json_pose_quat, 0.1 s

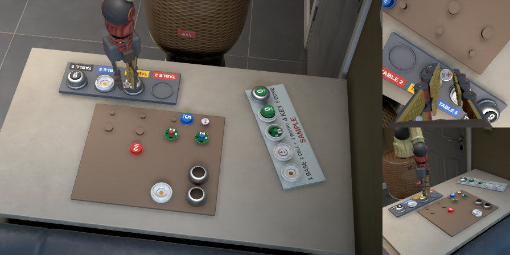R 516 -121 97, 0 1 -100, 64 -77 0, 22. Base. Camera 1612 243 1426, -59 -9 -80, -18 98 2
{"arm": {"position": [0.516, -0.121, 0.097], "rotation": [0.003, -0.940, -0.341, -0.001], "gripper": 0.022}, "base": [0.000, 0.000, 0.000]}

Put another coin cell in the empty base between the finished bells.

{"arm": {"position": [0.499, -0.153, 0.096], "rotation": [0.003, -0.869, -0.495, -0.001], "gripper": 0.016}}
